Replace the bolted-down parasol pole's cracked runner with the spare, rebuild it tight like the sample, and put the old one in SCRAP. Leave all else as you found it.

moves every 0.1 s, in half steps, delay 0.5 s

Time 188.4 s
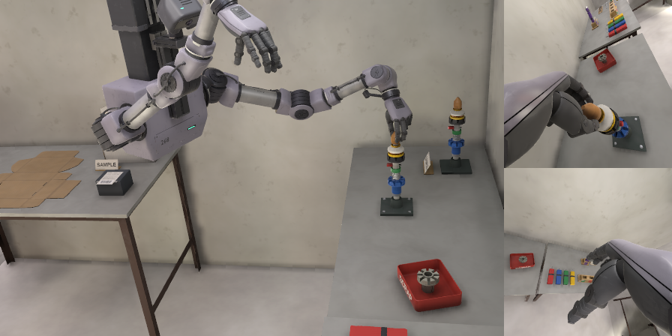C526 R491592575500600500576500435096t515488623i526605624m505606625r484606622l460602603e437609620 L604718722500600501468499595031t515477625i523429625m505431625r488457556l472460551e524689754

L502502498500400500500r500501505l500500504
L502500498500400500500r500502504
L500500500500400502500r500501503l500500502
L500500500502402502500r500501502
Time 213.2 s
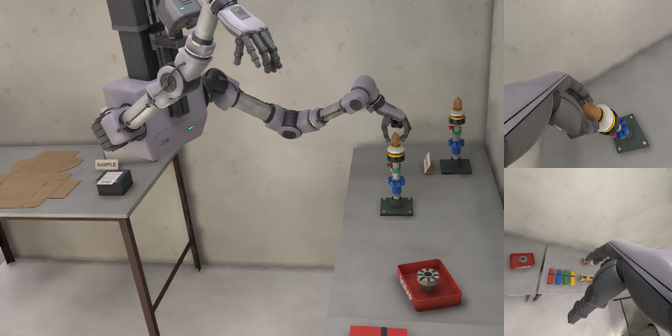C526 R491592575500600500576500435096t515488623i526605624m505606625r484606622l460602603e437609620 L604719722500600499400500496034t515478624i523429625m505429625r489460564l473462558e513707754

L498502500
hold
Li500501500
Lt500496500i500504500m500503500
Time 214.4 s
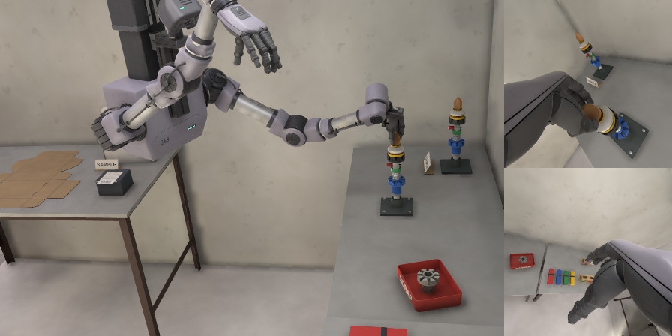C526 R491592575500600500576500435096t515488623i526605624m505606625r484606622l460602603e437609620 L604719722500600500439500421028t515476625i522433626m505434625r489460566l473462559e516702725

L502500502500550500500i498526490m500523489r500500497l500500498
L502500502500570500500l500500498
L502500502500578500500t507456477i498525490m500521489r500500497l500500498
L502500502500580500500t507459480i498523492m500519491l500499498
L502500500500578500500t506463483i498520493m500517492r500499497l500499498
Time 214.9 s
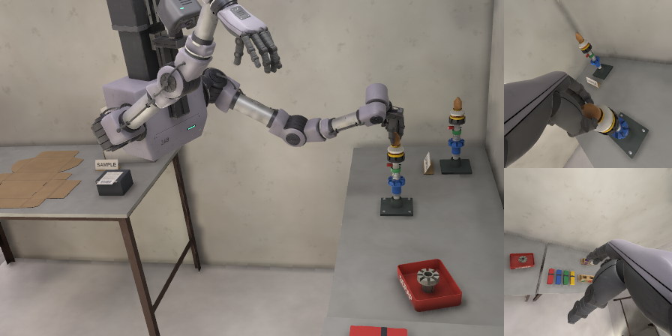C526 R491592575500600500576500435096t515488623i526605624m505606625r484606622l460602603e437609620 L604719721500600500439500421023t515472624i522434625m505436625r489460563l473462557e516702725

L500500500500574500500t505465486i499518494m500516493l500499498
L500500500498572500500t505468487i499517494m500514494r500499498l500499498
L502500500498564500500t504470488i499516494r500499499
L500500500498556500500t504471490i499516495m500513495r500499499l500499499
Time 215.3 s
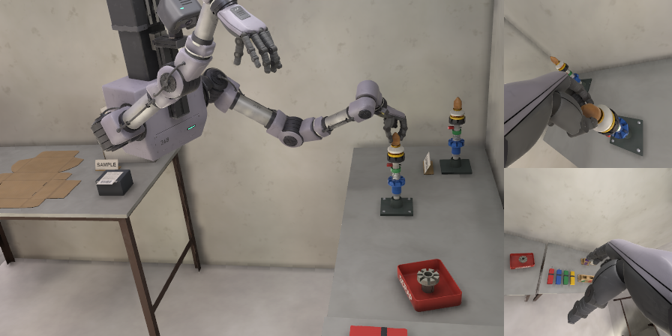C526 R491592575500600500576500435096t515488623i526605624m505606625r484606622l460602603e437609620 L604719721500600500407500462022t514472624i522434625m505436625r489460560l473462554e514708737

L500500498498552500500t502471489r500499499l500499499
L500500498498550500500t502467486i498519493m500515493r500499499
L500500498500548500500t501465485i498520493r500499499
L499500496500544500500t500464485i498521493m500516493
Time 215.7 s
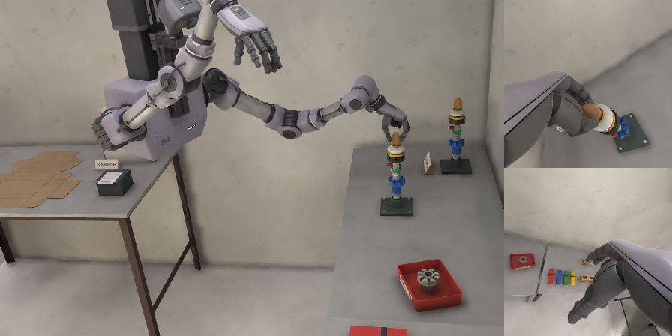C526 R491592575500600500576500435096t515488623i526605624m505606625r484606622l460602603e437609620 L604719722500600501401500515023t516473624i522434626m505436625r488459557l472461552e513707754

L499500496498532500500t499463483i498522492m500516492
L497500496498516500500
L497500496
hold
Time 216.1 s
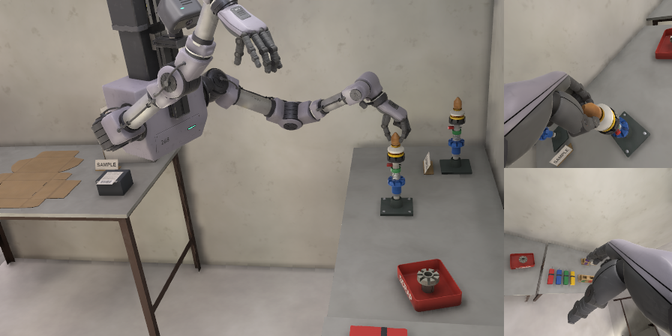C526 R491592575500600500576500435096t515488623i526605624m505606625r484606622l460602603e437609620 L604719722500600500414500550023t519472624i522433625m505437625r488458556l472460551e514702763

hold
L497500496500512500500t497463483
L497500496500526500500
L497500494498534500500
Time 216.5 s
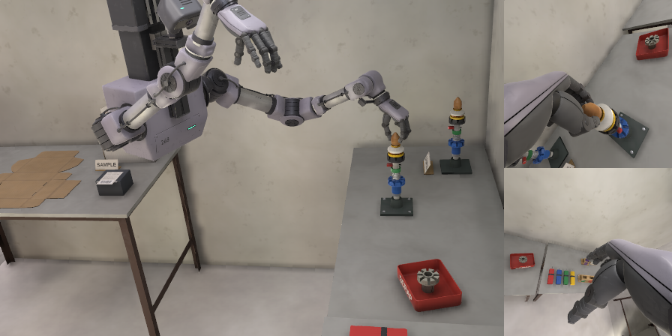C526 R491592575500600500576500435096t515488623i526605624m505606625r484606622l460602603e437609620 L604719722500600500424500565022t519472624i522433625m505437625r488457555l472460551e515699764

L497500492498536500500
L495500493500530500500t500464484m500515493
Lt507468487i498524492m500513494
Lt512473490i498526491m500512495
Lt513479492i498520494m500510496
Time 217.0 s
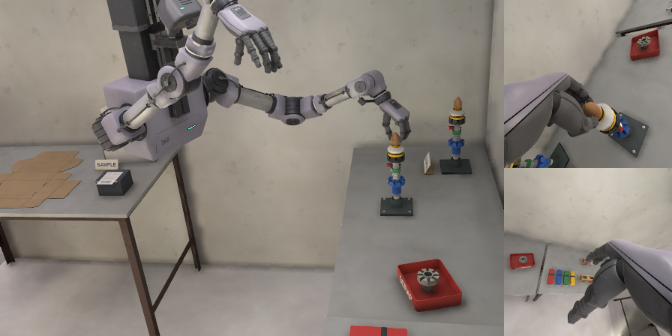C526 R491592575500600500576500435096t515488623i526605624m505606625r484606622l460602603e437609620 L605719722501600500431500573022t516472624i522432626m505437624r488457555l472460551e516698764

Lt511483495i499518495m500507497
Lt512488496i499514496m500504498r500500501l500500501
Lt510501501i500504498m500493501r500501505l500501504
Lt507516503i501493499m500483502r500500507
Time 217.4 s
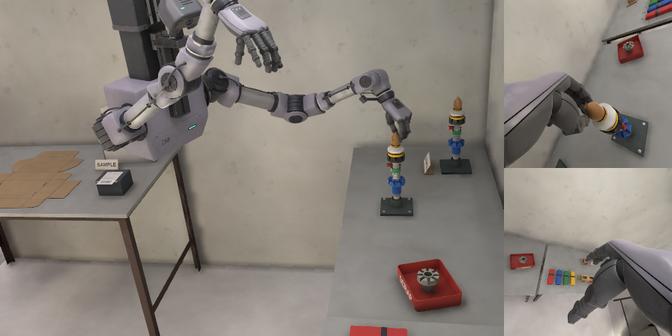C526 R491592575500600500576500435096t515488623i526605624m505606625r484606622l460602603e437609620 L606719722502600500443501582007t504461620i522434626m505443623r488457555l472460551e518696763

L489504492499500504500t506520503i501490499m500481502r500502509l501503506
Lt507520502i501489499m500485501l500502506
L498502498t509514501i501494500l500501504
Lt505505500m500498500r500501501l500500502
L500500502t503498500i500502500m500501500
L500488500t499499500i500499500m500498500
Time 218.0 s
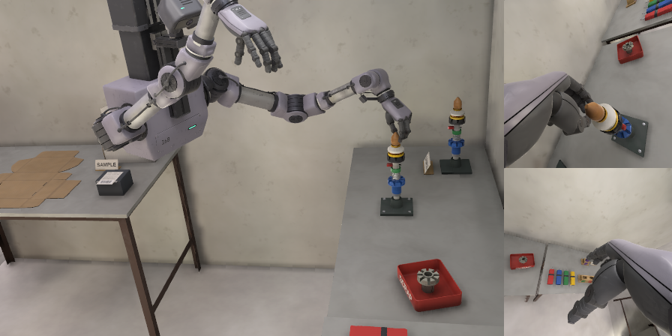C526 R491592575500600500576500435096t515488623i526605624m505606625r484606622l460602603e437609620 L605718722502600500444501583017t505467622i522432626m505437624r488458560l472461554e518695762

L500468500t499504500i501495500m500494500
L500448502t499508500i501491500m500490500
L496436501500502500500t500511500i501489500m500489500
L478440499500506500500t500511500i501489500m500489500
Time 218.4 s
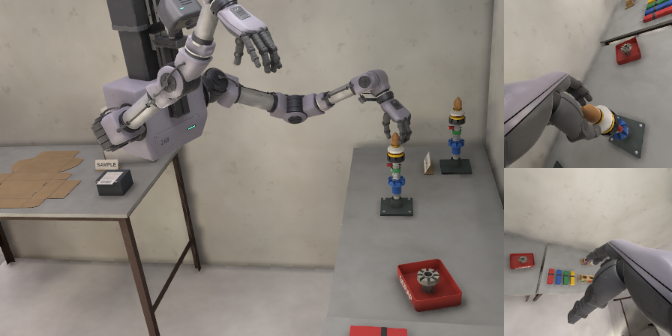C526 R491592575500600500576500435096t515488623i526605624m505606625r484606622l460602603e437609620 L604719721500600500444500583049t516487624i523422625m505423625r489460566l473462559e518696762

L451450497500514500500t500509500i501491500m500492500
L426460494500520500500m500495500
L416464494500522500500
L424472495500520502500
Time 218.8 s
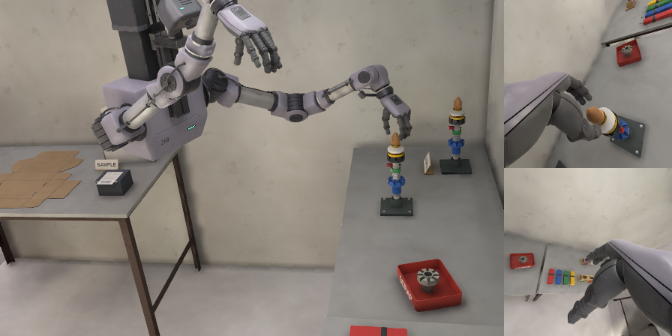C526 R491592575500600500576500435096t515488623i526605624m505606625r484606622l460602603e437609620 L604713721500600500444500583055t515488624i524418625m505418625r489460566l473463559e519693762

L441478494498516502500
L465488495498510502500
hold
L498498498
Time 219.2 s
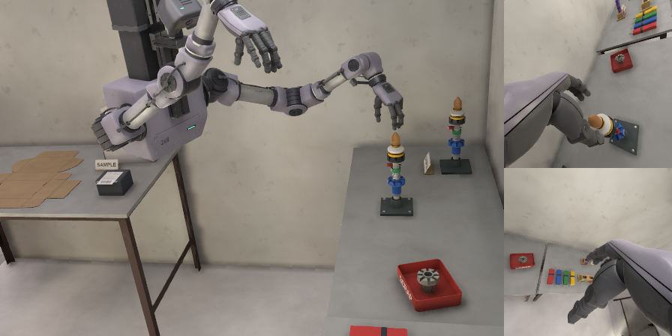C526 R491592575500600500576500435096t515488623i526605624m505606625r484606622l460602603e437609620 L595701720501600500452501587078t515500624i525407625m505407625r489460566l473463559e518690771

hold
hold
hold
hold
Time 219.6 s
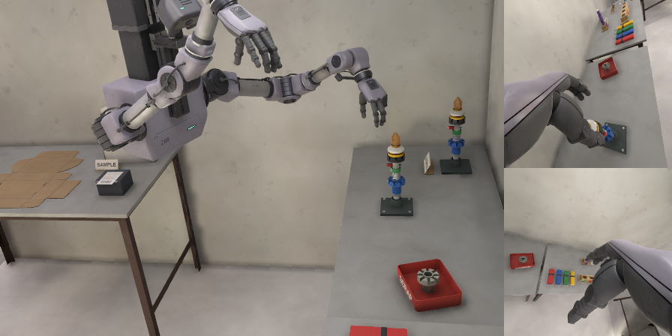C526 R491592575500600500576500435096t515488623i526605624m505606625r484606622l460602603e437609620 L582697719501600500462500592080t515501624i525406625m505406625r489460566l473463559e514683784

hold
hold
hold
hold
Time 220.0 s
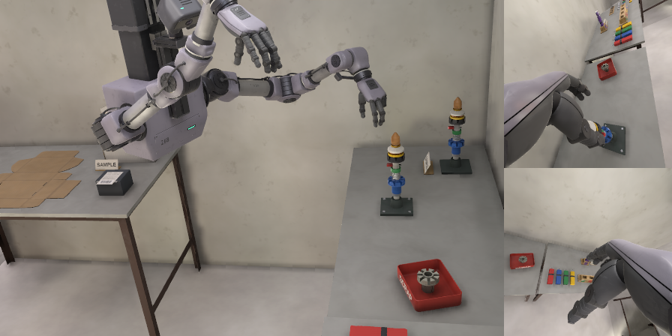C526 R491592575500600500576500435096t515488623i526605624m505606625r484606622l460602603e437609620 L582697719500600500462500593080t515501624i525406625m505406625r489460566l473463559e514682784

hold
hold
hold
hold
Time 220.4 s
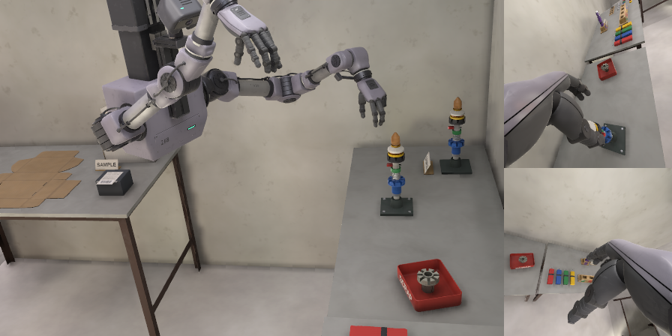C526 R491592575500600500576500435096t515488623i526605624m505606625r484606622l460602603e437609620 L582697719500600500462500593080t515501624i525406625m505406625r489460566l473463559e514682784

hold
hold
hold
hold
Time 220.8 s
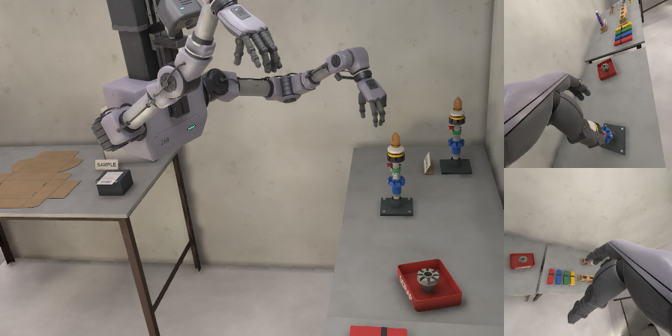C526 R491592575500600500576500435096t515488623i526605624m505606625r484606622l460602603e437609620 L582697719500600500462500593080t515501624i525406625m505406625r489460566l473463559e514682784

done
